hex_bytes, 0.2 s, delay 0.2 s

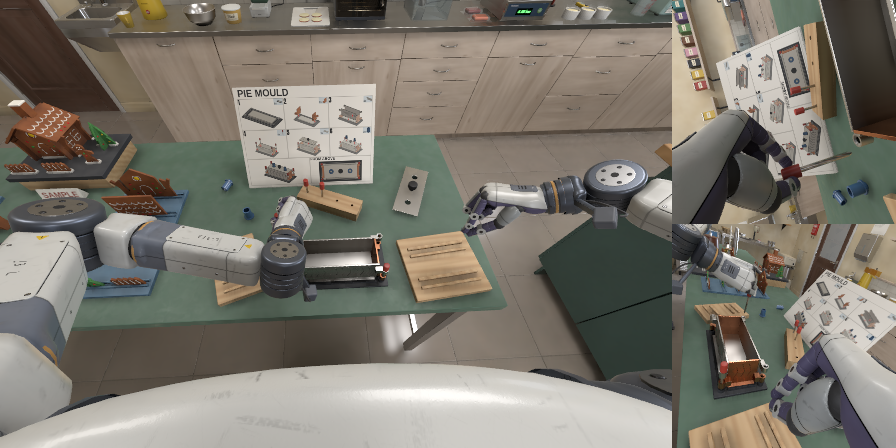R 279 448 303, -44 88 -17, -78 -28 56, 0, tips 15 37 124, 19 49 125, 6 44 68, -10 41 61, -21 40 55. L -133 485 357, -64 52 57, -66 0 -75, 3, tips 15 -34 124, 16 -59 125, 6 -45 63, -10 -43 56, -22 -42 51. Base. Head -3 55. Camera 646, 0 82 57, 100 0 0

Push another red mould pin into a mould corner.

800800800800800800FFF8008008008008008008008008008008008008008008007FF7FF7F3800800800FFF800800800800800800800800800800800800800800800800800800800800
